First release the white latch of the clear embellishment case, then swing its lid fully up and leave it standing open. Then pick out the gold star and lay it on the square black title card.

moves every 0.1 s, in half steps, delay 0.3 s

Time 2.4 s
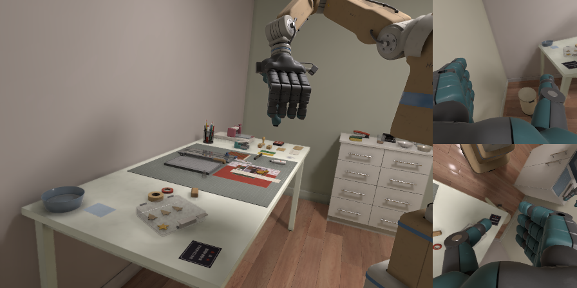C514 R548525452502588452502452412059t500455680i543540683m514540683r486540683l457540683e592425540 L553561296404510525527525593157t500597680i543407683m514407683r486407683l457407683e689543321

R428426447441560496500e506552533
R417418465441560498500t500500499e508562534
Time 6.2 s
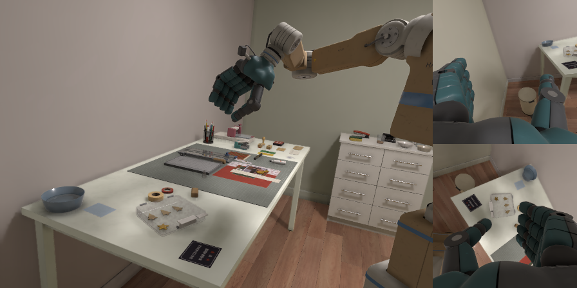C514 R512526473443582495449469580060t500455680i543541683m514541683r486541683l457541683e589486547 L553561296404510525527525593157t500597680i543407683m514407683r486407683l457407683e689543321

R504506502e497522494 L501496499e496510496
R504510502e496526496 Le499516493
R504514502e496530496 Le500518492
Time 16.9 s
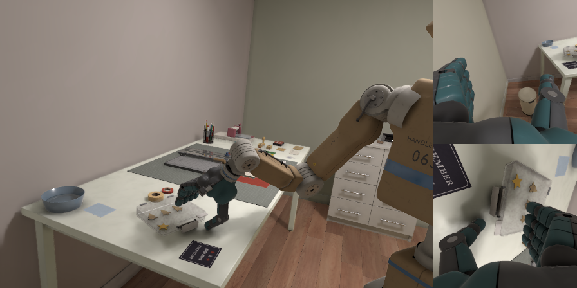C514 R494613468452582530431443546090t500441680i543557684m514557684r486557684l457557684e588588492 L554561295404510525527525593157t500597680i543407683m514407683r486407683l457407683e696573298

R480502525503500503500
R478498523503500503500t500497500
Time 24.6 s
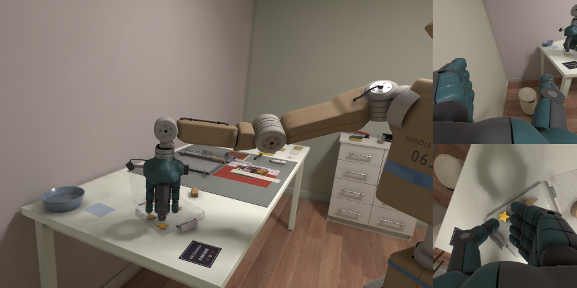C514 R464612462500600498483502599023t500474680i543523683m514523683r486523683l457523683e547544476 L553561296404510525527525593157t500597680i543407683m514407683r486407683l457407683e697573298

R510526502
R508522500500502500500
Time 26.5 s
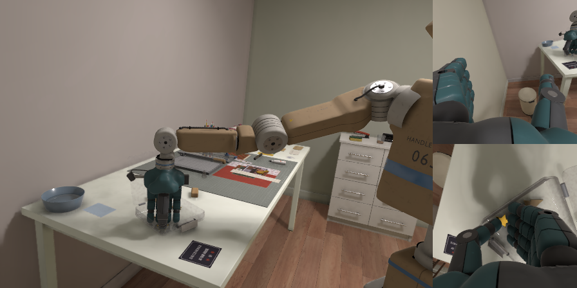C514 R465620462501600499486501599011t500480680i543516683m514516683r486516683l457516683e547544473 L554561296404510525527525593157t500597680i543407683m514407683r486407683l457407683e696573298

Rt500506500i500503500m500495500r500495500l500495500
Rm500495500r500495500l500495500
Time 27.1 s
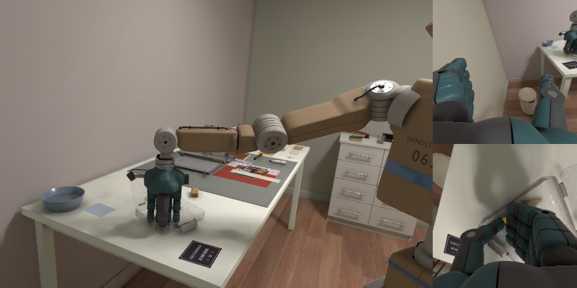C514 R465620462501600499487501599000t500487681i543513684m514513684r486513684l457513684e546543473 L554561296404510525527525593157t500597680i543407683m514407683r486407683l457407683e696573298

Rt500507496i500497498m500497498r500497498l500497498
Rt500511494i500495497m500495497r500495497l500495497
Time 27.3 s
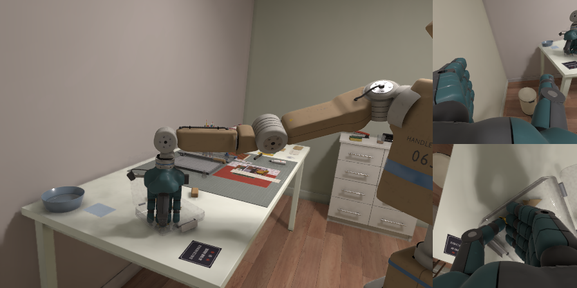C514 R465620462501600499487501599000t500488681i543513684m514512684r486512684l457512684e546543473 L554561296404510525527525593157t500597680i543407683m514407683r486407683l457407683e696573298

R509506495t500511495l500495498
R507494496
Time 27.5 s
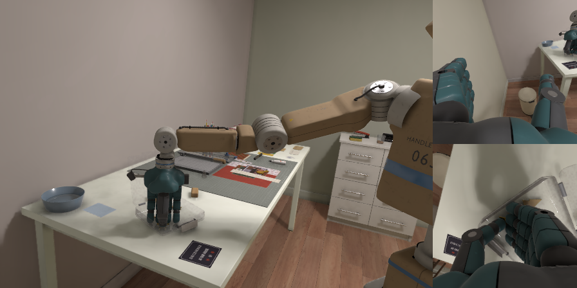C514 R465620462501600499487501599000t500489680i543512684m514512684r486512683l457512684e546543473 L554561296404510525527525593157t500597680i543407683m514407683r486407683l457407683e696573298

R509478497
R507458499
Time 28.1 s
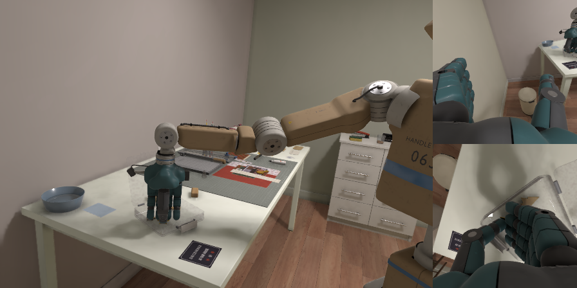C514 R465612461500600498486502599000t500490679i543511683m514512683r486511683l457511683e547546476 L553561296404510525527525593157t500597680i543407683m514407683r486407683l457407683e697573298

R504490502t500507497i500497499m500497499r500497499l500497499
hold
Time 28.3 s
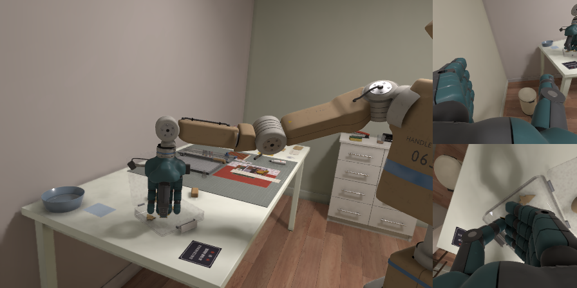C514 R466610461500600498486502599000t500490679i543511683m514512683r486511683l457511683e547545477 L554561296404510525527525593157t500597680i543407683m514407683r486407683l457407683e697573298

L503496500
R507496499
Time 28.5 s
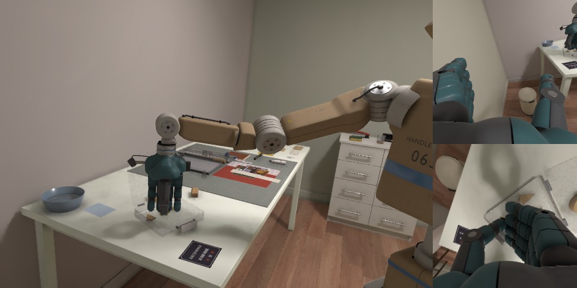C514 R466609461500600498487502599000t500490679i543511683m514512683r486512683l457511683e547545478 L553561296404510525527525593157t500597680i543407683m514407683r486407683l457407683e696573298

R516496491
R529498478500500503500
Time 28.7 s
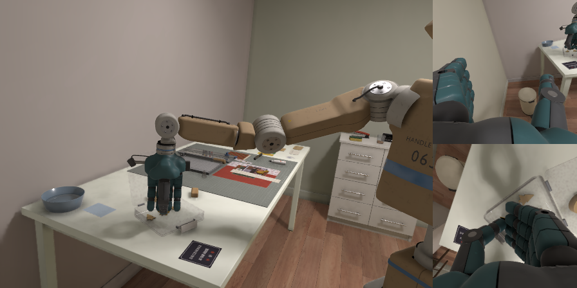C514 R465609461500600498486502599000t500490679i543512683m514512683r486512683l457512683e547544477 L553561296404510525527525593157t500597680i543407683m514407683r486407683l457407683e696573298

R546498462500500506500
R562498449500500506500
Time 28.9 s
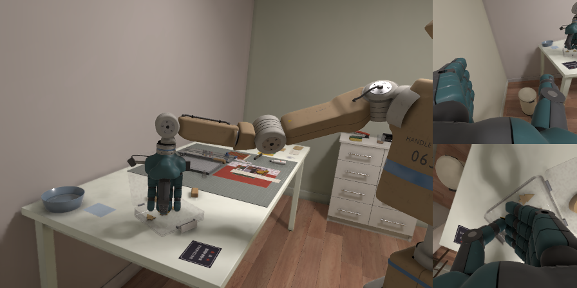C514 R467609460500600498486502599000t500490679i543512683m514512683r486512683l457512683e548546478 L553561296404510525527525593157t500597680i543407683m514407683r486407683l457407683e697572298

R571498441498500504500t500508496i500496499m500496499r500496499l500496499
R574500435498500504500t500510496
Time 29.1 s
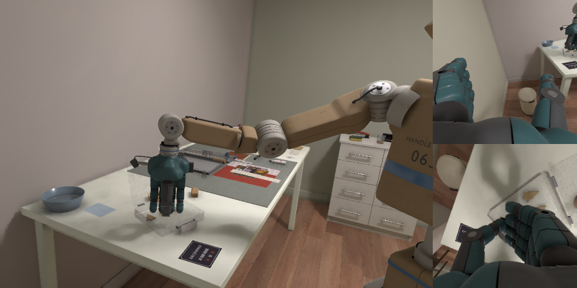C514 R471609457498600498486502599000t500490679i543512683m514512683r486512683l457512683e551553480 L553561296404510525527525593157t500597680i543407683m514407683r486407683l457407683e697572298

R571500435498500504500
R568502438498500504500
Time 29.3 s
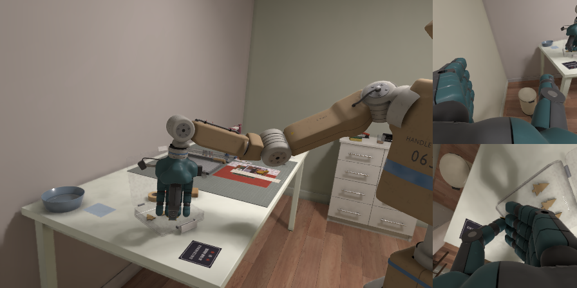C514 R478609450496600498487502599000t500490679i543511683m514512683r486512683l457511683e556560482 L554561296404510525527525593157t500597680i543407683m514407683r486407683l457407683e697572298

R561512442500500500500
R554526449502500493500
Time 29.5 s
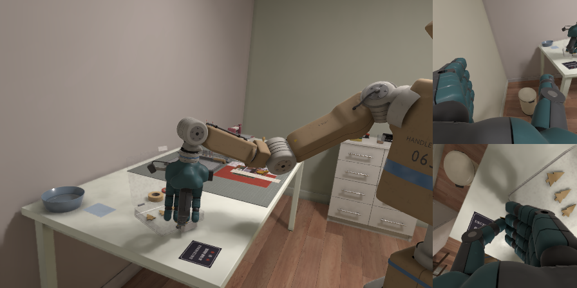C514 R487609441492600497487502599000t500490679i543512683m514512683r486512683l457512683e560567481 L553561296404510525527525593157t500597680i543407683m514407683r486407683l457407683e696573298

R541540459503500489500
R528548471503500486500
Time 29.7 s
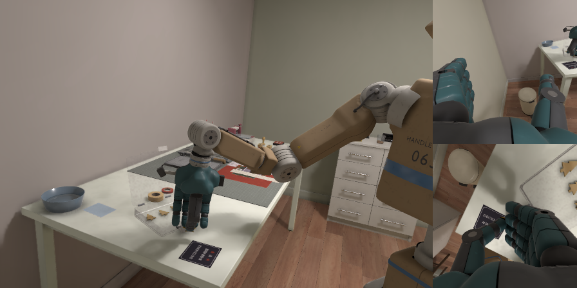C514 R493611435492600498487501599000t500490679i543512683m514512683r486512683l457512683e564572478 L554561296404510525527525593157t500597680i543407683m514407683r486407683l457407683e696573298

R513540485502500490500
R506526494
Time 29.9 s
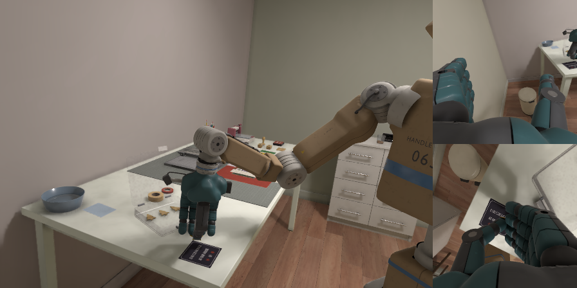C514 R497614432495600499487501599000t500490679i543512683m514512683r486512683l457512683e566574473 L554561295404510525527525593157t500597680i543407683m514407683r486407683l457407683e696573298

R504510502500500500500
R503502503
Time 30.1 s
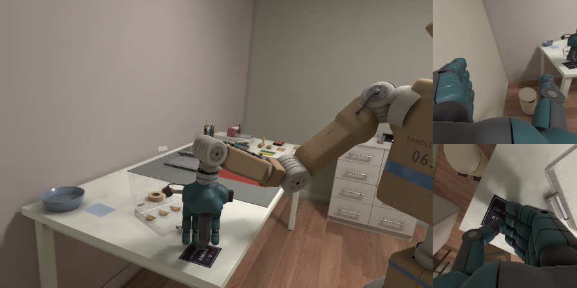C514 R498620429500600500487500599000t500490679i543512683m514512683r486512683l457512683e567575470 L553561295404510525527525593157t500597680i543407683m514407683r486407683l457407683e696573298

hold
hold
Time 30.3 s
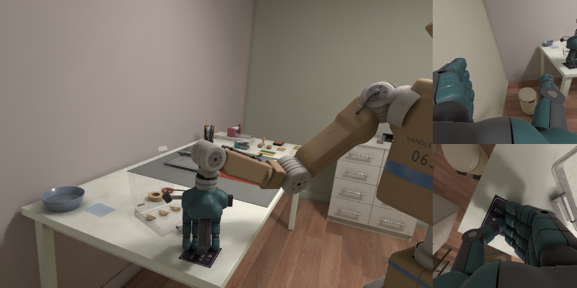C514 R499621429500600500487500599000t500490679i543512683m514512683r486512683l457512683e568576469 L554561296404510525527525593157t500597680i543407683m514407683r486407683l457407683e696572298

R501496501
R501494501t500501498i500502499m500502499r500502499l500502499
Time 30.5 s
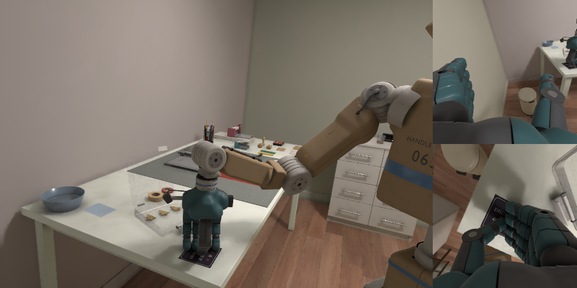C514 R499621429500600500487500599000t500490679i543512683m514512683r486512683l457512683e568575469 L554561295404510525527525593157t500597680i543407683m514407683r486407683l457407683e697573298

R500492503t500484500i500514500m500512500r500512500l500514500
R500490503t500477501i500519500m500519500r500519500l500519500
R503482503498500504500t500476501i500515500m500516500r500516500l500515500
R503472503495500510500t500479501i500514500m500514500r500514500l500514500
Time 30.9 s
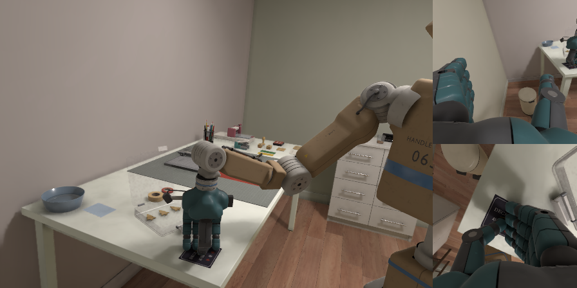C514 R499621429500600500487500599000t500490679i543513683m514513683r486513683l457513683e567575469 L553561295404510525527525593157t500597680i543407683m514407683r486407683l457407683e696573298

R506460506492500518500
R508450506492500524500
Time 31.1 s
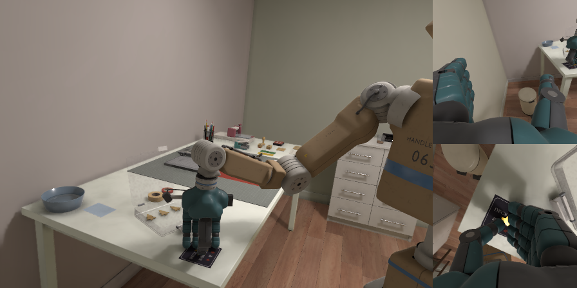C514 R498620429500600500487500599021t500478680i543524683m514524683r486524683l457524683e568575470 L553561296404510525527525593157t500597680i543407683m514407683r486407683l457407683e696573298

R514444506491500528500t500496500
R517444506489500532500
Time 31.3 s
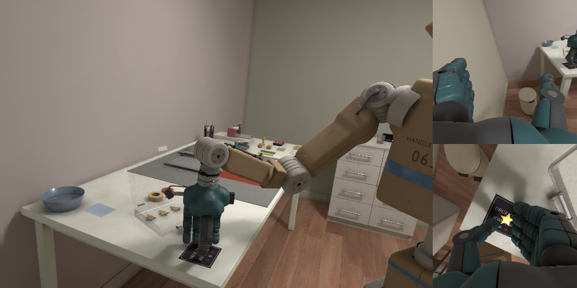C514 R499615430492600497487502599041t500466680i543533683m514533683r486533683l457533683e569577473 L553561295404510525527525593157t500597680i543407683m514407683r486407683l457407683e696573298

R518446508488500534500
R518446508488500534500
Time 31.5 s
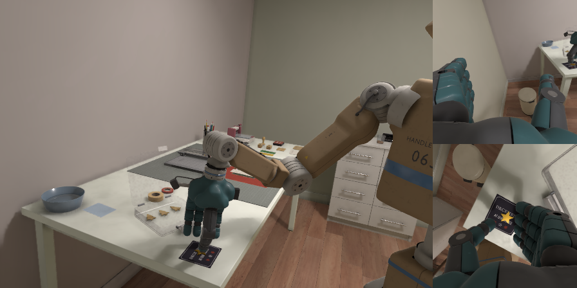C514 R500609430482598494487503599047t500463680i543535683m514535683r486535683l457535683e572580476 L554561296404510525527525593157t500597680i543407683m514407683r486407683l457407683e696573298

R517450506491500531500
R514458506492500527500
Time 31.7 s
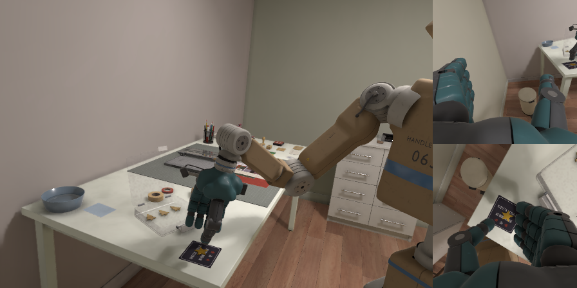C514 R501605430472596491486505599047t500462680i543535683m514535683r486535683l457535683e577583481 L554561295404510525527525593157t500597680i543407683m514407683r486407683l457407683e696573298

R510468505494500520500
R507478504494500514500
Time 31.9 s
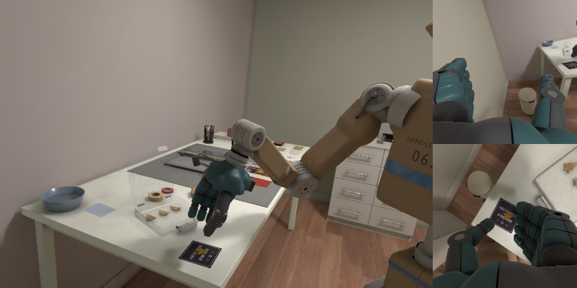C514 R503599431460591487485507599047t500462680i543535683m514535683r486535683l457535683e581585484 L554561296404510525527525593157t500597680i543407683m514407683r486407683l457407683e696573298

R504488502
R503496503
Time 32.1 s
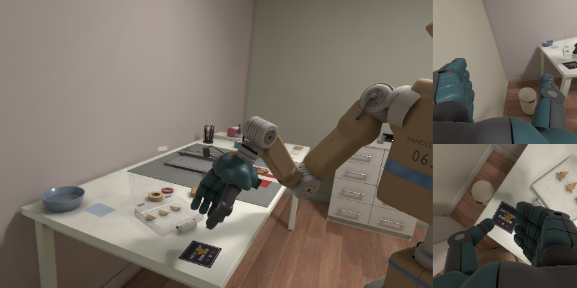C514 R504594431451586485485509598047t500462680i543535683m514535683r486535683l457535683e584587486 L554561296404510525527525593157t500597680i543407683m514407683r486407683l457407683e696573298

hold
hold
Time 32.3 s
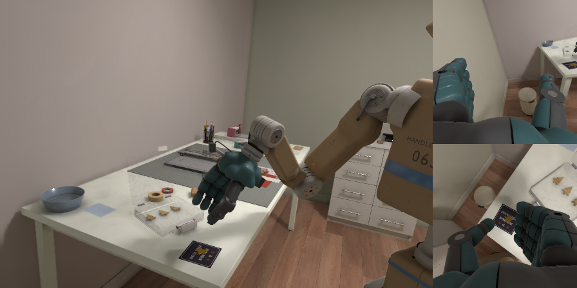C514 R504593431448584483484510598047t500462680i543535683m514535683r486535683l457535683e585587487 L554561295404510525527525593157t500597680i543407683m514407683r486407683l457407683e696573298

hold
hold
R497498503
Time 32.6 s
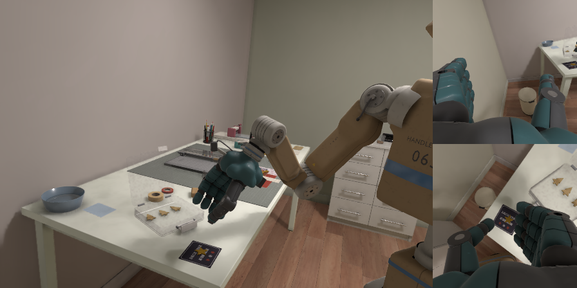C514 R504593431448584483484510598047t500462680i543535683m514535683r486535683l457535683e585587487 L554561296404510525527525593157t500597680i543407683m514407683r486407683l457407683e696573298

hold
hold
R500498503
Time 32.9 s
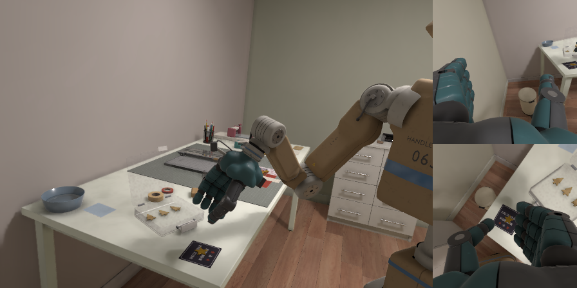C514 R504593431448584483484510598047t500462680i543535683m514535683r486535683l457535683e585587487 L554561296404510525527525593157t500597680i543407683m514407683r486407683l457407683e696573298

hold
hold
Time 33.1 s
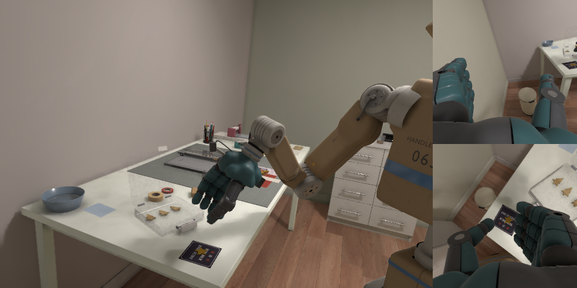C514 R504593431448584483484510598047t500462680i543535683m514535683r486535683l457535683e584587487 L554561296404510525527525593157t500597680i543407683m514407683r486407683l457407683e696573298

hold
hold
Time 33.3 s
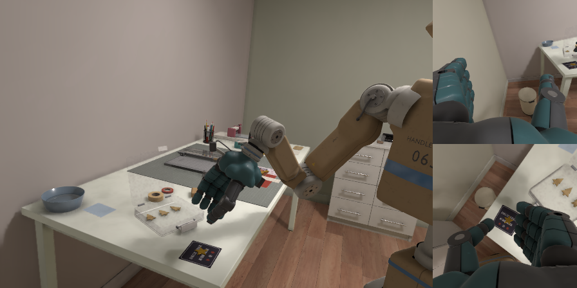C514 R504593431448584483484510598047t500462680i543535683m514535683r486535683l457535683e584587488 L554561296404510525527525593157t500597680i543407683m514407683r486407683l457407683e696573298

hold
hold
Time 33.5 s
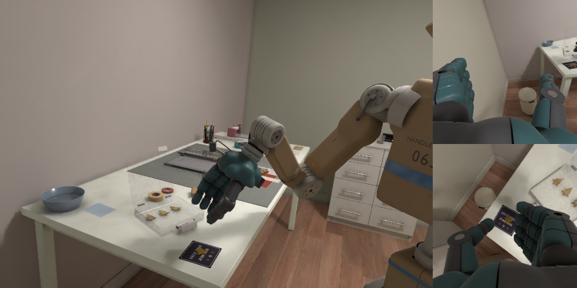C514 R504593431448584483484510598047t500462680i543535683m514535683r486535683l457535683e584587488 L554561296404510525527525593157t500597680i543407683m514407683r486407683l457407683e696573298

hold
hold
